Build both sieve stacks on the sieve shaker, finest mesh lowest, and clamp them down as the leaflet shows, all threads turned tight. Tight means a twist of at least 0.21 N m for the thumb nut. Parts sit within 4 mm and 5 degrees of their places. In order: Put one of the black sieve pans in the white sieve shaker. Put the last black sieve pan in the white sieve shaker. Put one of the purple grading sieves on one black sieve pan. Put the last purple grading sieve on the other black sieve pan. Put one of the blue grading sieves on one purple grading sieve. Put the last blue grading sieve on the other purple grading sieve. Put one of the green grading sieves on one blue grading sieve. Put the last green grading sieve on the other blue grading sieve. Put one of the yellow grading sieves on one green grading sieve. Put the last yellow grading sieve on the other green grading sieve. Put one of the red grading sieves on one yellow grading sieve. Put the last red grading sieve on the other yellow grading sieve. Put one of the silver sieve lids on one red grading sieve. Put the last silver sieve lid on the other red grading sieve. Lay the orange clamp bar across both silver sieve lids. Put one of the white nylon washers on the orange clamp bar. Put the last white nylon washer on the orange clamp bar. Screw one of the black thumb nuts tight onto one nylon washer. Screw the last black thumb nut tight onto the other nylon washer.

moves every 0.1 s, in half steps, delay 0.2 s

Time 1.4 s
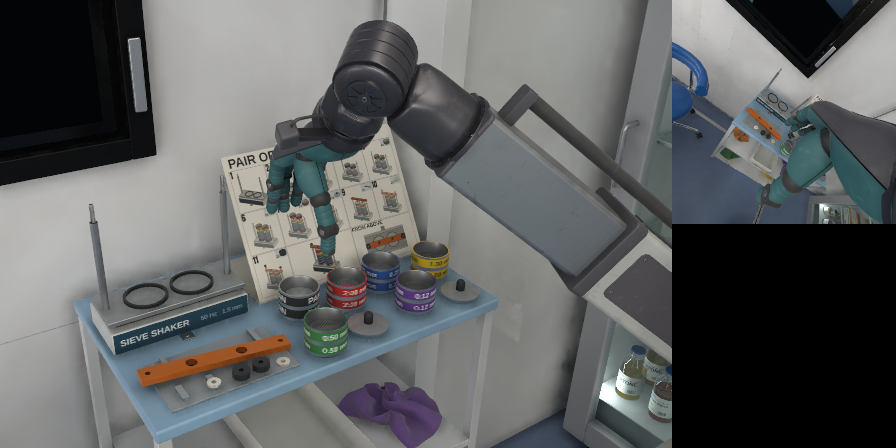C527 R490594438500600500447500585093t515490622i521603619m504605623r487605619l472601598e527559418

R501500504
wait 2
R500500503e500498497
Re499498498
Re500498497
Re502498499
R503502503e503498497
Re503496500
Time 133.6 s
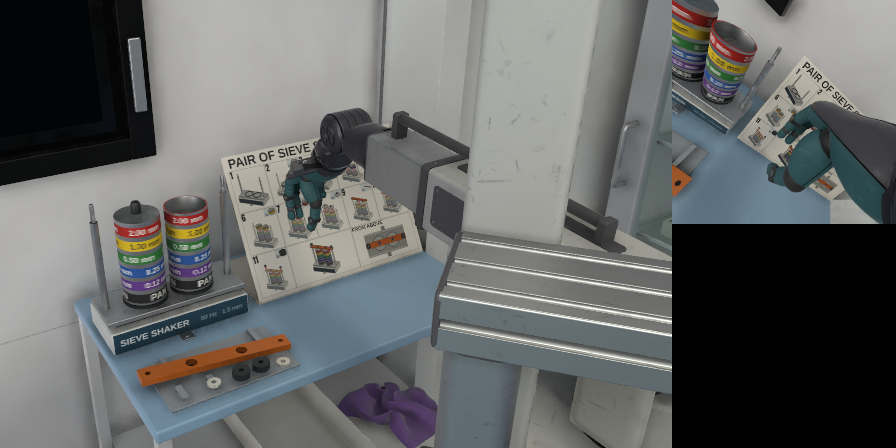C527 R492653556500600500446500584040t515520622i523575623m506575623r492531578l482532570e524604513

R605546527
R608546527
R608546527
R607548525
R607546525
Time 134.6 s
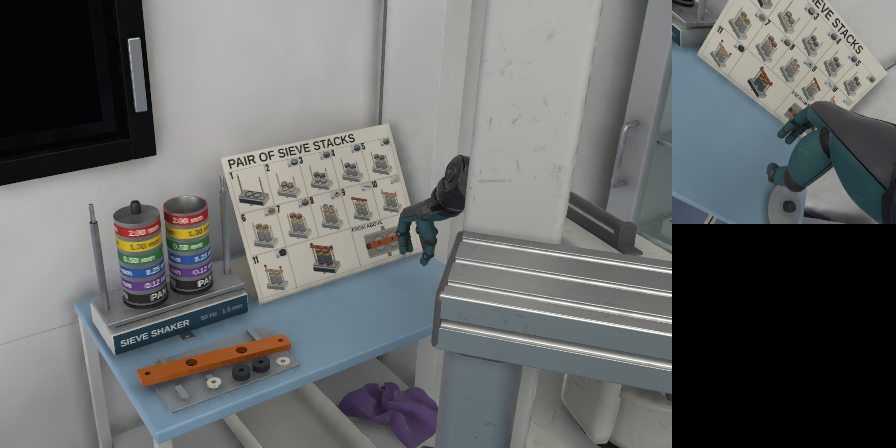C527 R547677569499600500446500584040t515520622i523575623m506575623r492531578l482532570e569624524

R588542521
R567534517
R545526510
R524516504
hold
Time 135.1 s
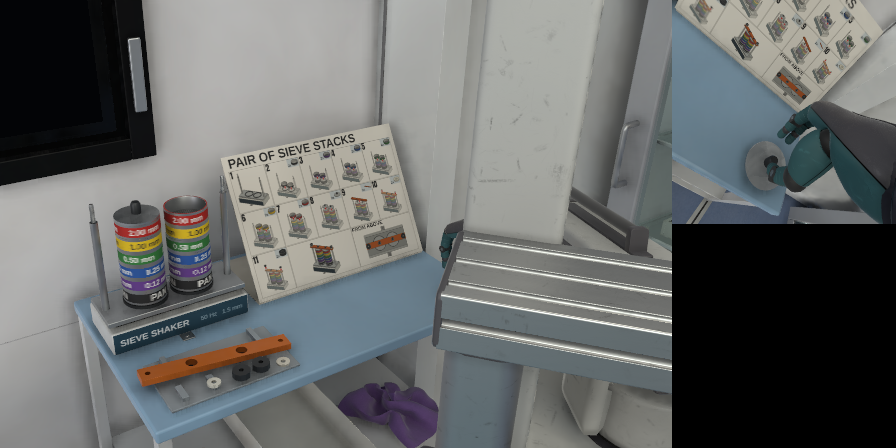C527 R566687574499600500446500584040t515520622i523575623m506575623r492531578l482532570e585633528

hold
R501498502
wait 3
R503500500
hold
R502500499
R502500499
hold
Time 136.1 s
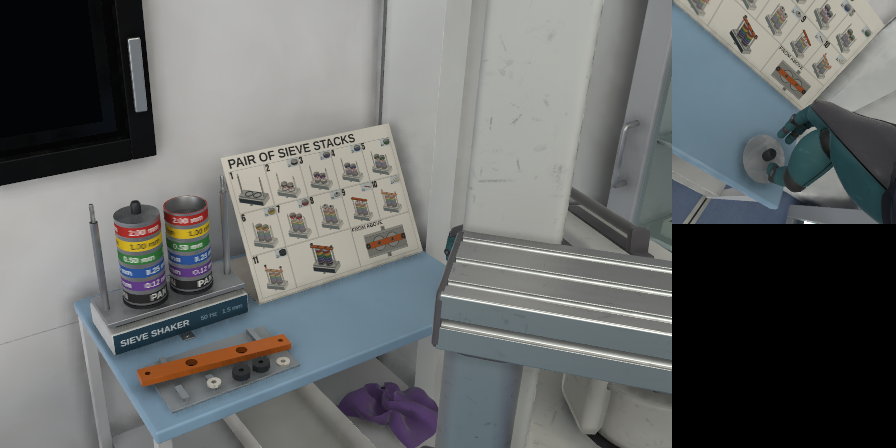C527 R567688574500600500446500584040t515520622i523575623m506575623r492531578l482532570e586633528

hold
R503518500
R501532502
R501536502
R501528502
R503516500
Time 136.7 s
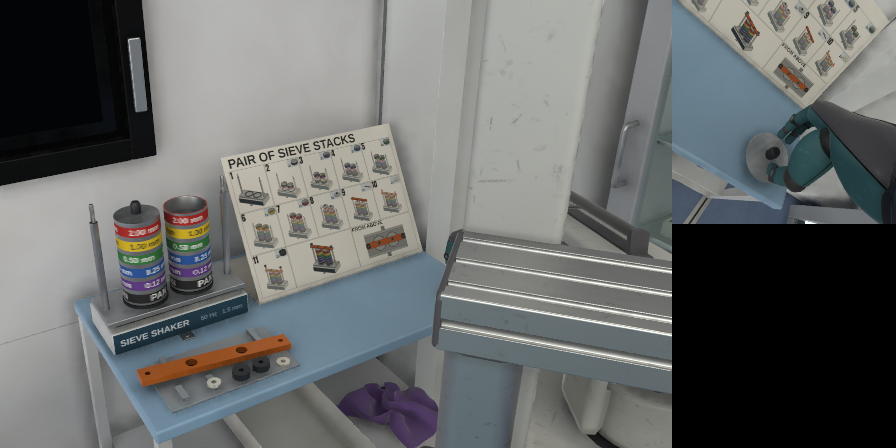C527 R567693574500600500446500584040t515520622i523575623m506575623r492531578l482532570e585638529

hold
hold
R502500499
hold
hold
Rt500503500i500498500m500497500
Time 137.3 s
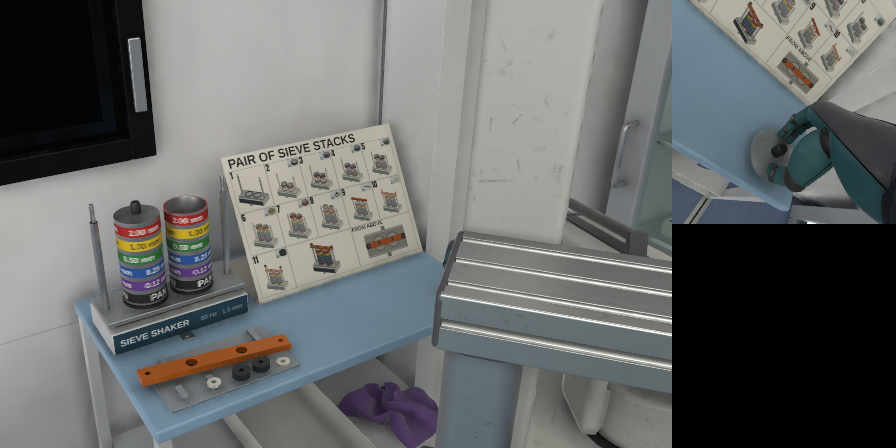C527 R567696574500600500446500584040t515520622i523575623m506575623r492531578l482532570e585639528

Rt500507500i500494500m500493500
Rt500510500i500491500m500491500
Rt500511500i500490500m500490500
Rt500510500i500490499m500489500
Rt499505500i500495500m500495500
